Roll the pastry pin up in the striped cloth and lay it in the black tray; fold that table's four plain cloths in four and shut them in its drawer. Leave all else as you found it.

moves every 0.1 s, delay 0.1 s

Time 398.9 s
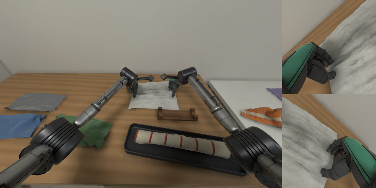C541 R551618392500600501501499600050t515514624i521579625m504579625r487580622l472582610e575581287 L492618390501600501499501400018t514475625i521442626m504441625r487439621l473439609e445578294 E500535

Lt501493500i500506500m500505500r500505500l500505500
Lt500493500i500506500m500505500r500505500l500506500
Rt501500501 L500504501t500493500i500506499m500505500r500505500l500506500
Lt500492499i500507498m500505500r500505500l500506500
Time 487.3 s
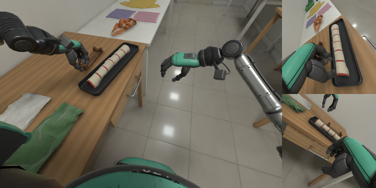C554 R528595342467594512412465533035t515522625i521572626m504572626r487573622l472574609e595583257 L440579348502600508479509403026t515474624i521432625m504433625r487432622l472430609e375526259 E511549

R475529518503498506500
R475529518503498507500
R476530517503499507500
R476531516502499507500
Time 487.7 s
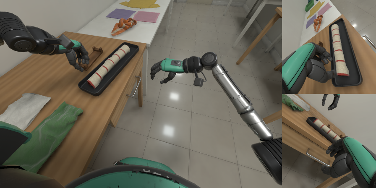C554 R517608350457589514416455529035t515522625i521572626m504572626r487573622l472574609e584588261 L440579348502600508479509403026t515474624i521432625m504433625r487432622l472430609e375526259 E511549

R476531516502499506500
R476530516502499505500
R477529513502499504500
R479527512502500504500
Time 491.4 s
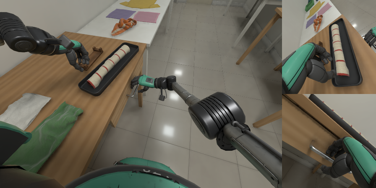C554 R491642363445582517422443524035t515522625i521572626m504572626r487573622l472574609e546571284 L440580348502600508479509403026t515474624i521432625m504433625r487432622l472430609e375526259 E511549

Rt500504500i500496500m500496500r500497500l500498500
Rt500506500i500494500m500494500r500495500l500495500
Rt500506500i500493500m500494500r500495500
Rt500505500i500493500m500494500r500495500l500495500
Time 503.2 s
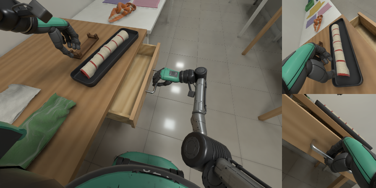C557 R518628349447583516420445524000t516543622i521553626m506549623r488553621l472559610e543594260 L439566342502600508479509403026t515474624i521432625m504433625r487432622l472430609e375520252 E511549

R512497497e507503497
R513497497e508504497
R513497497t505535479i498474487e508503497
R512497497e507503497
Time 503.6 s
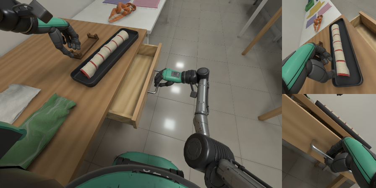C557 R521628348447583516420445524000t516543622i521553626m506549623r488553621l472559610e545595259 L439566342502600508479509403026t515474624i521432625m504433625r487432622l472430609e375520252 E511549

R512497497
R512497497
R512497497
R512497497e508503497
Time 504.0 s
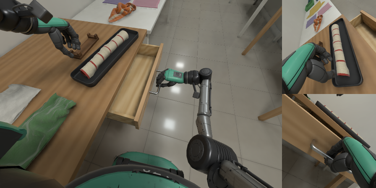C557 R523628347447583516420445524000t515543622i521553626m506549623r488553621l472559610e547595258 L439566343502600508479509403026t515474624i521432625m504433625r487432622l472430609e375520252 E511549

R512497497
R513497497
R512497497
R512497497e508502497
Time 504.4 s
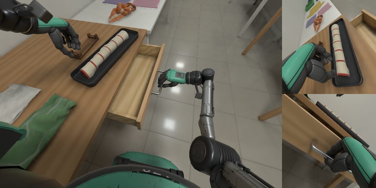C557 R526628346447583516420445524000t515543622i521553626m506549623r488553621l472559610e549596258 L439566343502600508479509403026t515474624i521432625m504433625r487432622l472430609e375520252 E511549

R512497497e509503497
R513497497e508503497
R512497497e507502498
R512497497e507502498
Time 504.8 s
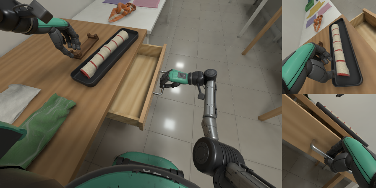C557 R528628346447583516420445524000t515543622i521553626m506549623r488553621l472559610e551597257 L439566342502600508479509403026t515474624i521432625m504433625r487432622l472430609e375520252 E511549

R512497497e507502498
R512497497e507502498
R512497497e507501498
R513497497e507501498
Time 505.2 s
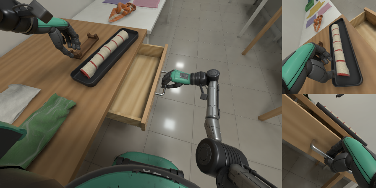C557 R530628345447583516420445524000t515543622i521553626m506549623r488553621l472559610e554597256 L439566343502600508479509403026t515474624i521432625m504433625r487432622l472430609e375520252 E511549

R513496497e507502498
R512497497e507502498
R512497498e508502498
R512496497e508501498
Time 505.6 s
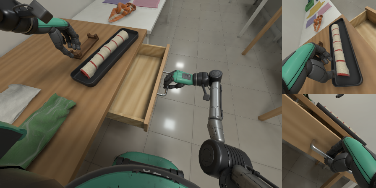C557 R533628344447583516420445524000t515543622i521553626m506549623r488553621l472559610e556597255 L439566343502600508479509403026t515474624i521432625m504433625r487432622l472430609e375520252 E511549

R512496497e507501497
R512497498e507501498
R512497498e508501498
R513496497e508501498
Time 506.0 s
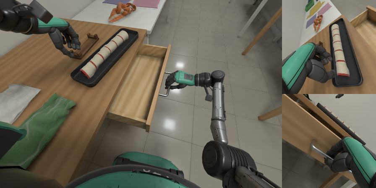C557 R535628343447583516420444524000t515543622i521553626m506549623r488553621l472559610e558598254 L439566343502600508479509403026t515474624i521432625m504433625r487432622l472430609e375520252 E511549

R513496497e507501498
R512496498e507501498
R512496498e508501498
R512496498e508500498
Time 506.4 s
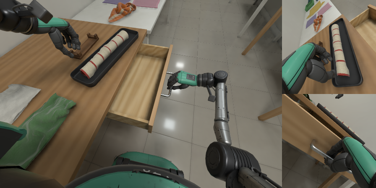C557 R537628342447583516420445524000t515543622i521553626m506549623r488553621l472559610e561598254 L439566342502600508479509403026t515474624i521432625m504433625r487432622l472430609e375520252 E511549

R513496497t504535479i498474486l500495499e508500498
R513496497e508500498
R513496498e508501498
R512496498e507501498
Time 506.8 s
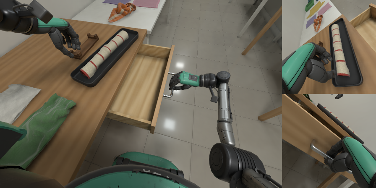C557 R540628342447583516420445524000t515543622i521552626m506549623r488552621l471559610e563598253 L439566343502600508479509403026t515474624i521432625m504433625r487432622l472430609e375520252 E511549

R512496498e507500498
R512496498e508499498
R512496497e508500498
R513496497e508500498
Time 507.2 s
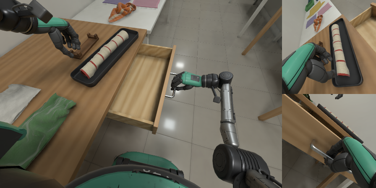C557 R542628341447583516420445524000t515543622i521552625m506549623r488552621l471559610e565598252 L439566343502600508479509403026t515474624i521432625m504433625r487432622l472430609e375520252 E511549

R513496498e508500498
R512496498e508500498
R512496498e508500498
R512496498e508499498
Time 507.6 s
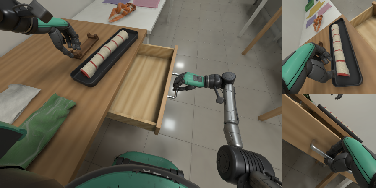C557 R545628340447583516420445524000t515543622i521552625m506549623r488552621l471559610e568598251 L439566342502600508479509403026t515474624i521432625m504433625r487432622l472430609e375520252 E511549

R513496497e508499498
R513496497e508499498
R512496498e508499498
R512496498e508499498
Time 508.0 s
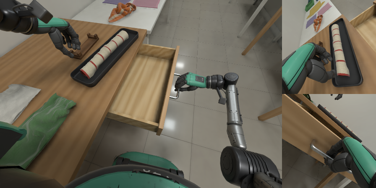C557 R547628339447583516420445524000t515543622i521552625m506549623r488552621l471559610e570598251 L439566343502600508479509403026t515474624i521432625m504433625r487432622l472430609e375520252 E511549

R512496498e508499498
R513496498e508499498
R513496498e508499498
R513496497e508499498
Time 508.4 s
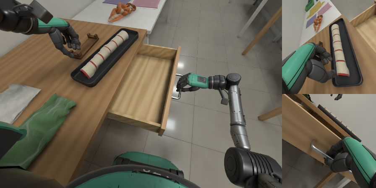C557 R549628339447583516420445524000t515543622i521552625m506549623r488552621l471559610e573598250 L439566343502600508479509403026t515474624i521432625m504433625r487432622l472430609e375520252 E511549

R512496498e508499498
R512496498e508499498
R513496498i497475487l501494498e508499498
R513496498e508498498
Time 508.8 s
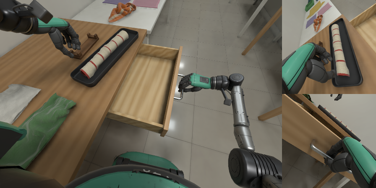C557 R552628338447583516420445524000t515543622i521552625m506549623r488552621l471559610e575597249 L439566343502600508479509403026t515474624i521432625m504433625r487432622l472430609e375520252 E511549

R512496498e508498498
R512496498
R513496498
R513496498
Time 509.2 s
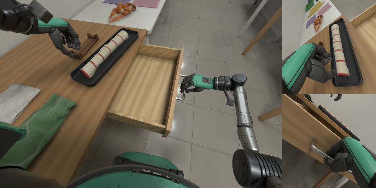C557 R554628337447583516420445524000t516543622i522552625m506549623r488552621l472558610e577597249 L439566343502600508479509403026t515474624i521432625m504433625r487432622l472430609e375520252 E511549

R512496498
R512496498
R513496498
R513496498
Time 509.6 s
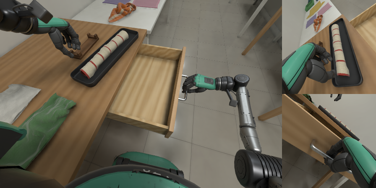C557 R557628336447583516420445524000t516543622i522552625m506549623r488552621l472558610e578597248 L439566343502600508479509403026t515474624i521432625m504433625r487432622l472430609e375520252 E511549

R513496498
R513496498
R513496498
R512496498
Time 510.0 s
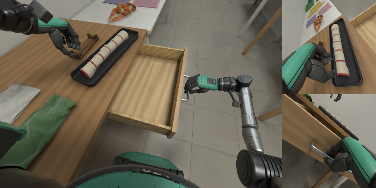C557 R559628336447583516420445524000t516543622i522552625m506549623r488552621l472558610e579596248 L439566343502600508479509403026t515474624i521432625m504433625r487432622l472430609e375520252 E511549

R512496498
R513496498
R513496498
R513496498
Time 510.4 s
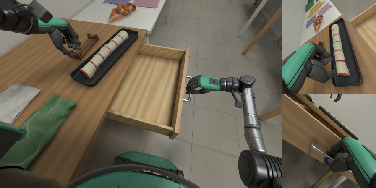C557 R561629335447583516420445524000t516543622i522552625m506549623r488552621l472558610e580596248 L439566343502600508479509403026t515474624i521432625m504433625r487432622l472430609e375520252 E511549

R512496498
R513496498
R513496498
R513496498
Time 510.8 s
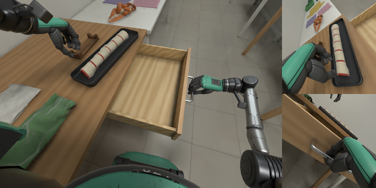C557 R564629334447583516420445524000t516543622i522552625m506549623r488552621l472558610e581596248 L439566343502600508479509403026t515474624i521432625m504433625r487432622l472430609e375520252 E511549

R512496498
R512496498
R512496498
R513496498
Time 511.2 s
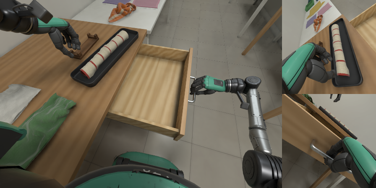C557 R566629333447583516420445524000t516543622i522552625m506549623r488552621l472558610e582595248 L439566343502600508479509403026t515474624i521432625m504433625r487432622l472430609e375520252 E511549

R513496498
R513496498
R513496498
R513496498
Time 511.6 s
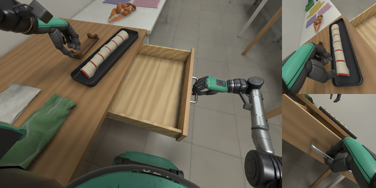C557 R569629333447583516420445524000t516543622i522552625m506549623r488552621l472558610e583595247 L439566343502600508479509403026t515474624i521432625m504433625r487432622l472430609e375520252 E511549

R512496498
R512496498
R512496498
R513496498
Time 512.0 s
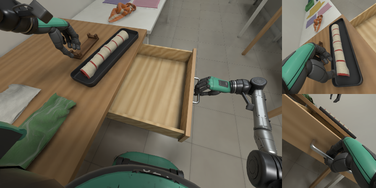C557 R571629332447583516420445524000t516543622i522552625m506549623r488552621l472558610e584594247 L439566343502600508479509403026t515474624i521432625m504433625r487432622l472430609e375520252 E511549

R512496498
hold
hold
R507496500
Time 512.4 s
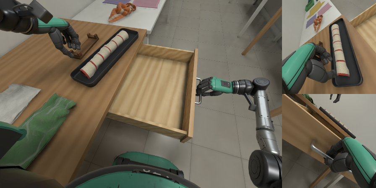C557 R573629331447583516420445524000t516543622i522552625m506549623r488552621l472558610e585594247 L439566343502600508479509403026t515474624i521432625m504433625r487432622l472430609e375520252 E511549

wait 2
R509496499
R512496498
R513496498
R513496498
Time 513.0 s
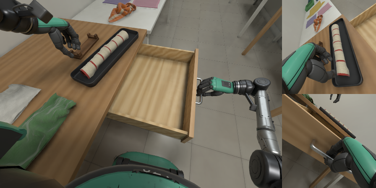C557 R574629331447583516420445524000t516543622i522552625m506549623r488552621l472558610e586594247 L439566343502600508479509403026t515474624i521432625m504433625r487432622l472430609e375520252 E511549

R512496498
R513496498 L501499499
R512496498
R513496498
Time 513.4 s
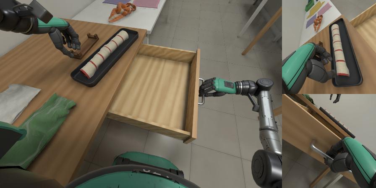C557 R576629330447583516420445524000t516543622i522552625m506549623r488552621l472558610e587593247 L439566342502600508479509403026t515474624i521432625m504433625r487432622l472430609e375520252 E511549

R512496498
R513496498
R513496498i497474487m499492496l502495499
R513496498
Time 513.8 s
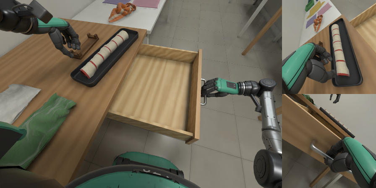C557 R579629329447583516420445524000t516543622i522552626m506549623r488552621l472558610e588592247 L439566342502600508479509403026t515474624i521432625m504433625r487432622l472430609e375520252 E511549

R512496498
R512496498
R513496498
R512496498
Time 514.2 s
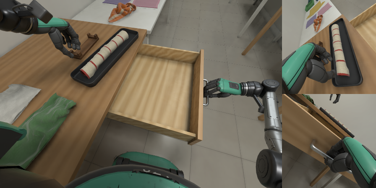C557 R581629329447583516420445524000t515543622i521553626m503548624r488552621l472559610e589592247 L439566342502600508479509403026t515474624i521432625m504433625r487432622l472430609e375520252 E511549

R510496499
hold
Ri498473486m502492495l500495498
hold
